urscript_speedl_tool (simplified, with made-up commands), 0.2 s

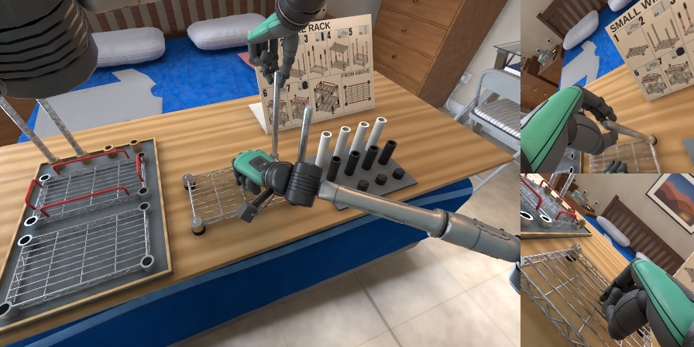R -53 450 389, -25 92 31, -59 -40 70, 0, tips 21 44 80, 17 51 125, 6 44 74, -10 40 66, -22 38 60. L 31 237 496, 0 100 -2, 56 -1 -83, 11, tips 15 -32 124, 24 -59 126, 6 -57 126, -10 -40 66, -21 -39 60. Base. Head 6 39. Camera 683, -1 73 68, 100 1 0

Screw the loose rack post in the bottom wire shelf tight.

right: speedl(in_tool([0.000, 0.000, 0.000, 0.00, 0.00, 0.00]), a=5)
right: rq_move(255)
right: set_thumb([0.000, 0.000, 0.000])
right: set_index([0.000, 0.000, 0.000])
right: set_middle([0.000, 0.000, 0.000])
right: set_ring([0.000, 0.000, 0.000])
right: set_little([0.000, 0.000, 0.000])
left: speedl(in_tool([0.000, 0.000, 0.000, 0.01, -0.01, 0.46]), a=5)
left: rq_move(233)
left: set_thumb([0.000, 0.000, 0.000])
left: set_index([-0.001, 0.001, -0.004])
left: set_middle([0.000, 0.006, 0.000])
left: set_ring([0.000, 0.000, 0.000])
left: set_little([0.000, 0.000, 0.000])
set_base([0.000, 0.000, 0.00])
set_head([0.00, 0.00])
